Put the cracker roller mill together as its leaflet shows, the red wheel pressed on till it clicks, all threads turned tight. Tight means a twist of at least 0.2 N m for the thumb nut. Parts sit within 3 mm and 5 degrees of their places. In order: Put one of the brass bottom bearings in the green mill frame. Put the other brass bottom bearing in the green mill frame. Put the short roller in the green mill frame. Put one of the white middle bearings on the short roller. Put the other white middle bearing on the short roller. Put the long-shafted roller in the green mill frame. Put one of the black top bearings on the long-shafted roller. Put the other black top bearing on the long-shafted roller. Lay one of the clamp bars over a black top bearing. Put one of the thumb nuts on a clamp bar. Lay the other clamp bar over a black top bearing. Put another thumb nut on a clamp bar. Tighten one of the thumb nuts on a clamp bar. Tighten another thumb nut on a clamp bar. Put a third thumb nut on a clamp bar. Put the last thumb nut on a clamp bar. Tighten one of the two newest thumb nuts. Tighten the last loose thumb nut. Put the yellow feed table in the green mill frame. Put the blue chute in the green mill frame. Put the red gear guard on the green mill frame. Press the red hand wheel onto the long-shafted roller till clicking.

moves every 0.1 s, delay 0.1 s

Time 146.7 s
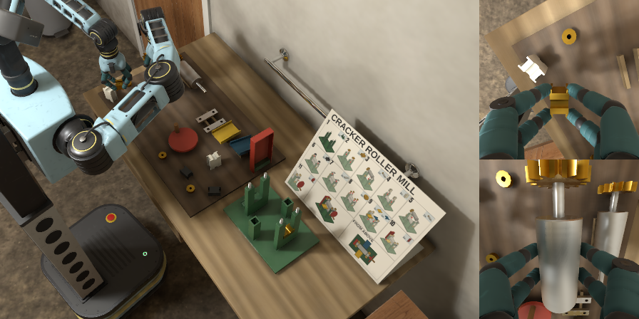C554 R430787555500600500580500560042t519471630i519529631m481529631r481471631e447727480 L393793541500600500598500520017t519517631i519484630m481484630r481517630e328708569

R500445498e492478501
R499457497500500500500e491482502
R499473497e493490502 L499499498
Re496496501
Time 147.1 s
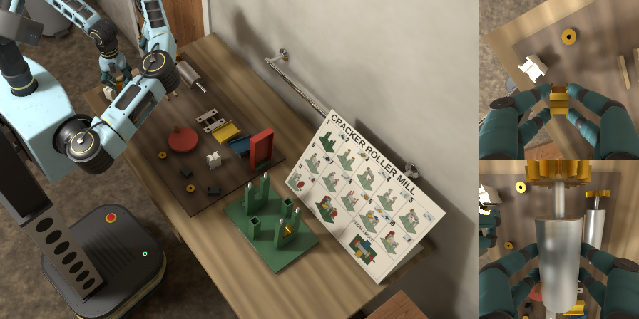C554 R430769555500600500580500560042t519471630i519529631m481529631r481471631e445719479 L393793541500600500598500520017t519517631i519484630m481484630r481517630e328708569

hold
hold
hold
hold
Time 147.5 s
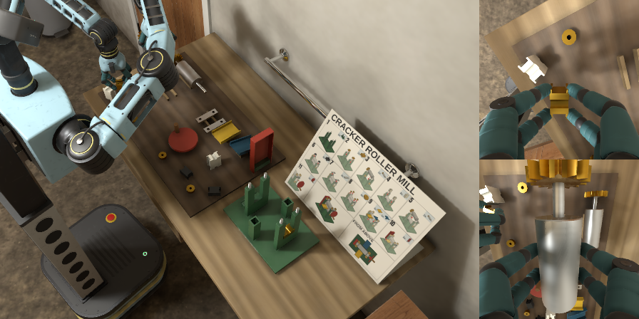C554 R430767555501600499580500560042t519471630i519529631m481529631r481471631e445718479 L393793541500600500598500520017t519517631i519484630m481484630r481517630e328708569

B500495499
B501485496
B502474493
B503465491
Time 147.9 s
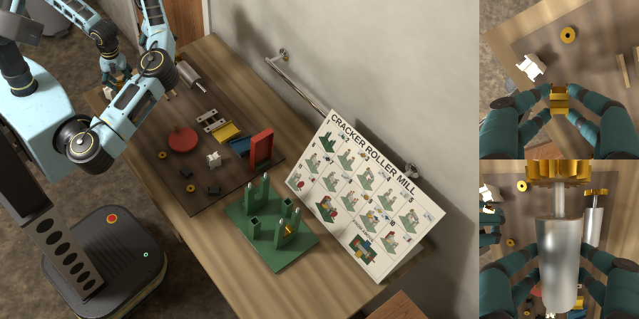C554 R432767553501600499580500560042t519471630i519529631m481529631r481471631e447718477 L394794540501600499598499520017t519517631i519484630m481484630r481517630e331708567

R503493494 B504456489
B504448486
B504441485
B505437484
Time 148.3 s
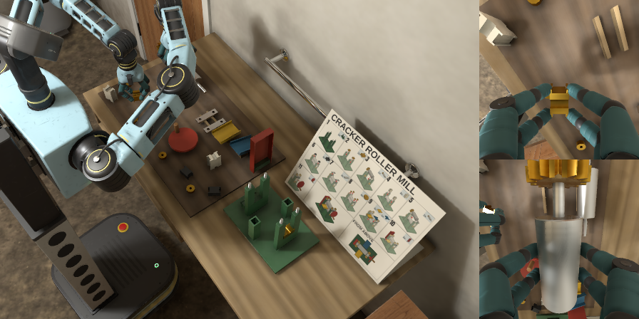C554 R451767538500600499582500557042t519471630i519529631m481529631r481471631e462718462 L413794526500600500599500516017t519517631i519484630m481484630r481517630e349708556

B505434483
B505433482
B505433483
B505435483
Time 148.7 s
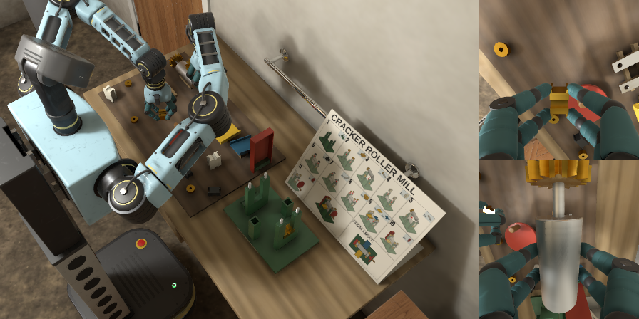C554 R476767515500600499585500552042t519471630i519529631m481529631r481471631e484718438 L438793505500600500599500511017t519517631i519484630m481484630r481517630e376708538

B504439484
B504445486
B504452488
B503460490
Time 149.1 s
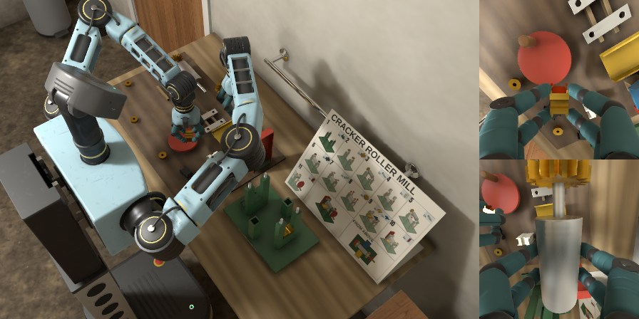C554 R500767491500600499588500548042t519471630i519529631m481529631r481471631e503718415 L461793483500600500600500507017t519517631i519484630m481484630r481517630e400708520

B502470492
B501480494
B501490497
hold
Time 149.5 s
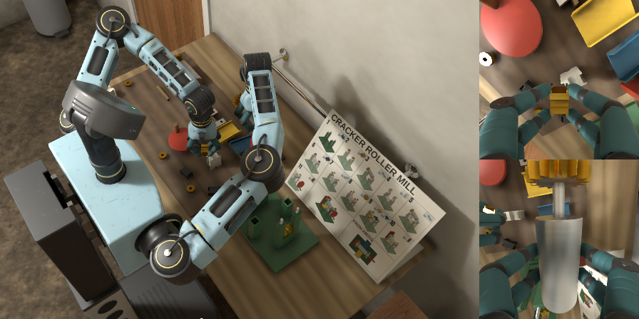C554 R512767478500600500589500546042t519471630i519529631m481529631r481471631e513718402 L473793471500600500600500504017t519517631i519484630m481484630r481517630e412708510

hold
hold
hold
hold
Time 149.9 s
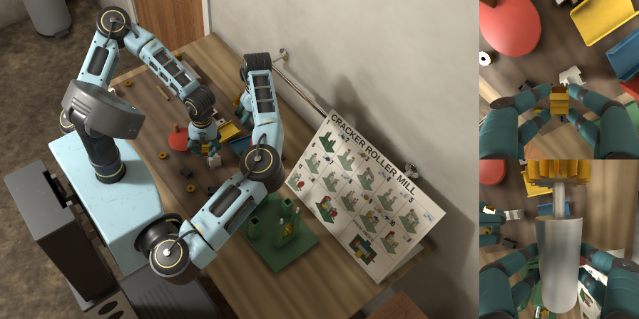C554 R511767479501600499589500546042t519471630i519529631m481529631r481471631e514718402 L472794472500600499600500504017t519517631i519484630m481484630r481517630e413708509

R500493496
hold
hold
hold
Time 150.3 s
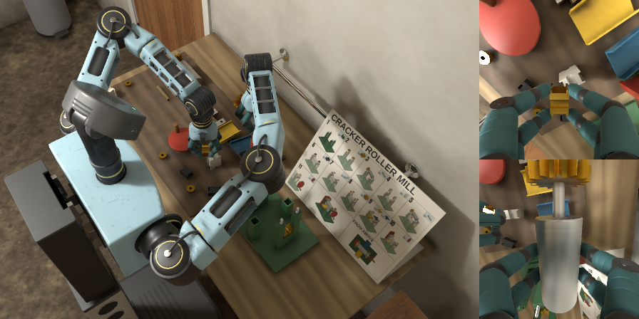C554 R512767478500600499589500546042t519471630i519529631m481529631r481471631e514718402 L473793471500600500600500504017t519517631i519484630m481484630r481517630e413708509

hold
hold
R508489491500502500500 L503487494500503500500
R518487485500505500500 L508475489500506500500
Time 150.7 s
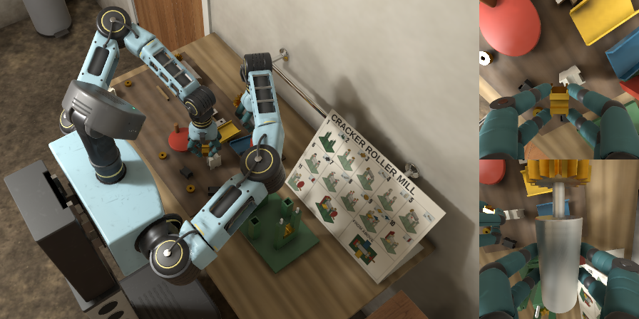C554 R512767479500600499589500546042t519471630i519529631m481529631r481471631e514718402 L473793471500600500600500504017t519517631i519484630m481484630r481517630e413708509

R532483475501509500500 L516459481501512500500
R542481468501511500500 L524449473501517500500
R549479464501513500500 L534448463501524500500
R551478463501514500500 L542453454500530500500
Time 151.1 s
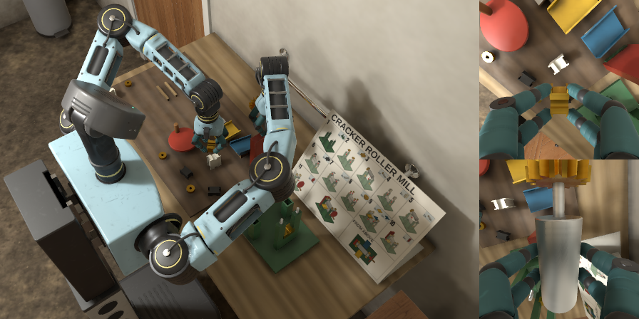C554 R524763471500600499593500536042t519471630i519529631m481529631r481471631e519717396 L480779465500600500599500488017t519517631i519484630m481484630r481517630e417704506

R551478463501514500500 L548465447500536501500e554493462
R551478463500514500500 L552476444500539501500e558500455
R550478465500513500500 L552488444500538500500
R546479467500513499500 L548497447500536499500
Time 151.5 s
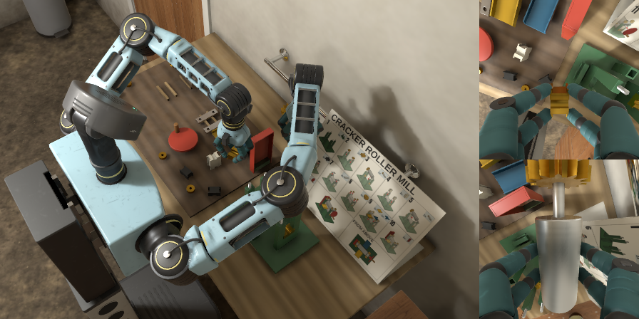C554 R544758459500600499598500519042t519471630i519529631m481529631r481471631e525715386 L498767448498600501584502446017t519517631i519484630m481484630r481517630e435700494

R537482473501510499500 L538504458500529499500
R526485479500508499500 L527507469499522499500
R512488488 L514505483499512498500
R502490496500502499500
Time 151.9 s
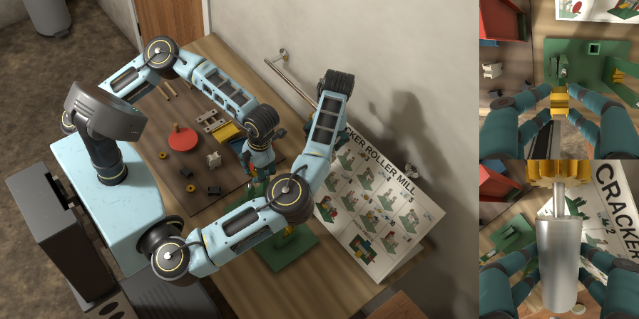C554 R559754450499600499600501507042t519471630i519529631m481529631r481471631e527715382 L513768433497600501561503421017t519517631i519484630m481484630r481517630e451706479

L498500500500501498500
hold
R497493499
hold
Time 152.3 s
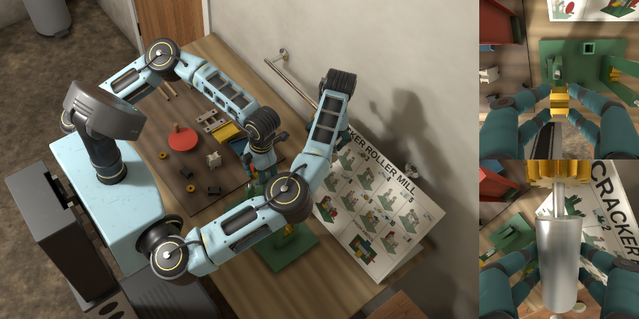C554 R559753450500600499600500506042t519471630i519529631m481529631r481471631e527714382 L513769433499600501559501420017t519517631i519484630m481484630r481517630e452707477

hold
L497498499
Lt500481492i500530483m500530483r500470483
hold
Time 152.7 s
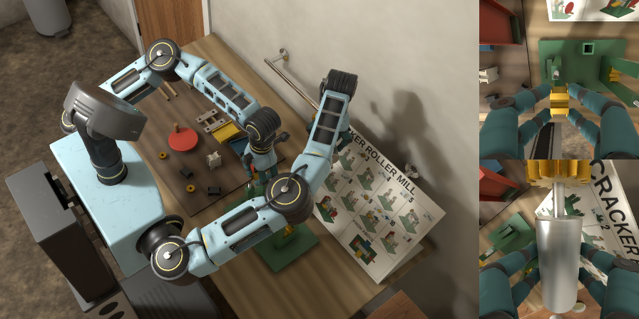C554 R560754449500600499600500506042t519471630i519529631m481529631r481471631e527714382 L514769433499600501559501420017t519517631i519484630m481484630r481517630e452707477

hold
hold
L496507501
L494515503499499500500
L494518503
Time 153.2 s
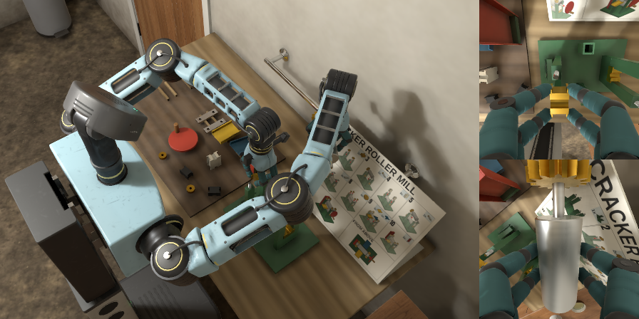C554 R559754449500600499600500506042t519471630i519529631m481529631r481471631e527714382 L514770433499600501559501420017t519517631i519484630m481484630r481517630e452707478

L496515501
L497510500
L497506499
hold
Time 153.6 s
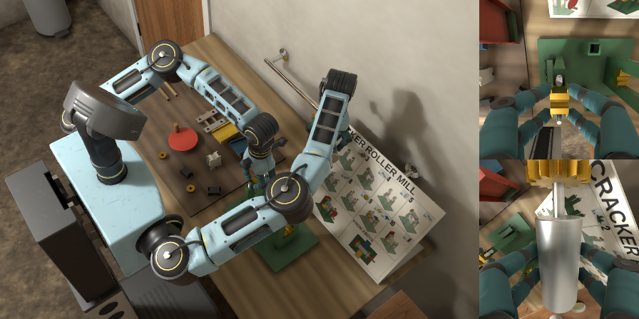C554 R559754450500600499600500506042t519471630i519529631m481529631r481471631e527714382 L513776434499600500560501420017t518517631i519484630m481484630r481517630e452709479

L497500500
L497499500
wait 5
L496498500
hold
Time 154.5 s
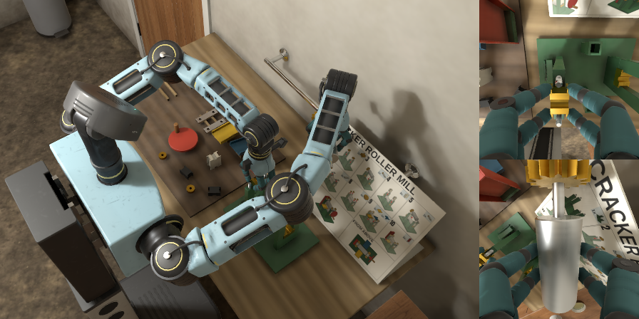C554 R559754449500600499600500506042t519471630i519529631m481529631r481471631e527714382 L513777434499600500560501420017t519517631i519484630m481484630r481517630e453710479

hold
hold
L497508499
L497519500
L497528500
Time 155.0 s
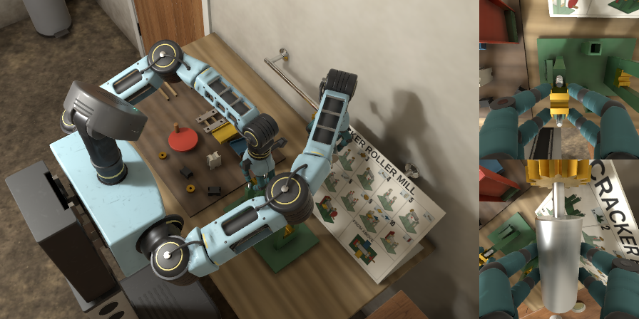C554 R559754449500600499600500506042t519471630i519529631m481529631r481471631e527714382 L513777434499600500560501420017t519517631i519484630m481484630r481517630e453710479

L497530500
L497530499
L497528500
L497522500
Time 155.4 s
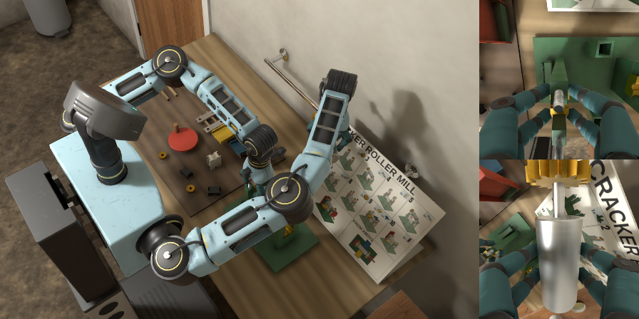C554 R559754449500600499600500506042t519471630i519529631m481529631r481471631e527714382 L513788434499600500560501420017t519517631i519484630m481484630r481517630e454715479

L497515500
L497507499
hold
hold
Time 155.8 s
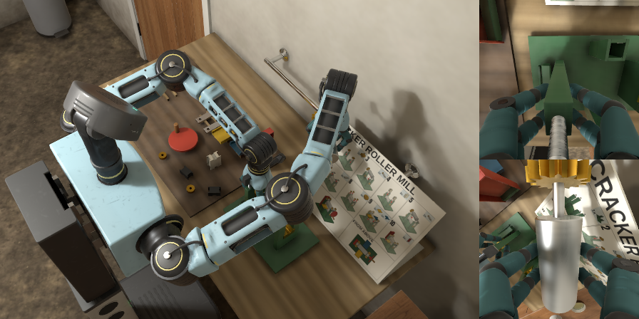C554 R559754449500600499600500506042t519471630i519529631m481529631r481471631e527714382 L513795434499600500560501420017t519517631i519484630m481484630r481517630e456718479

hold
L497499500t500485494i500524488m500523488r500476488
Lt500495498i500508497m500508497r500491497
Lt500501500i500499500m500499500r500501500
Lt500503500i500497500m500497500r500503500
Lt500505500i500496500m500495500r500505500
Lt500506500i500494500m500494500r500506500
